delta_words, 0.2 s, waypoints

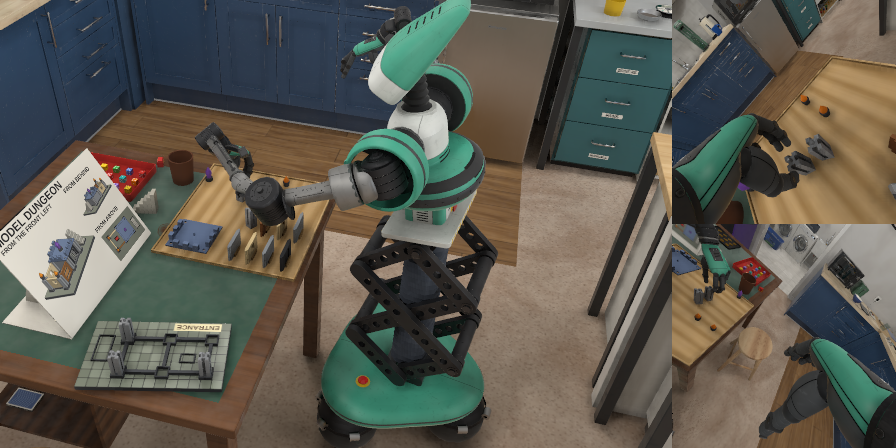R 120 940 1919, -1 100 0, -97 -1 22, 96, tips 15 -12 123, 21 106 124, 4 106 125, -13 107 122, -28 104 102. L -245 1168 1669, 0 100 0, -51 0 -86, 37, tips 15 -21 125, 24 -72 125, 7 -73 125, -10 -40 66, -21 -39 60. Base. Camera 1255, 2 62 78, 100 -4 0

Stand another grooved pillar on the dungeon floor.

R right 1 near 1t500500500i500500500 L down 22 tipaway 0 close 13t500493500i500506500m500508500l500500500 B500500500
